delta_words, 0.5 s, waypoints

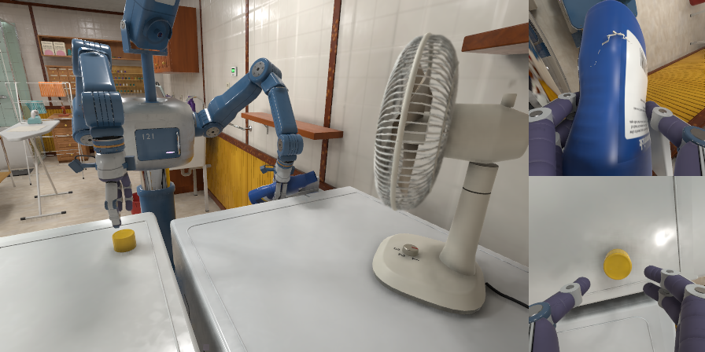R -327 298 599, 0 100 0, -26 0 97, 64, tips 0 -41 145, 12 41 146, -12 40 147. L 55 410 1037, -15 88 44, -10 -46 88, 57, tips 0 40 145, 12 -36 146, -12 -31 146. Camera 518, 1 32 95, 100 -2 0

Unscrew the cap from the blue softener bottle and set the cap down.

R left 1 open 1t500500500i500500500m500500500 L right 1 down 5 away 2 tipnear 1 cw 3 tipleft 1 close 15t500465490i500531491m500526492
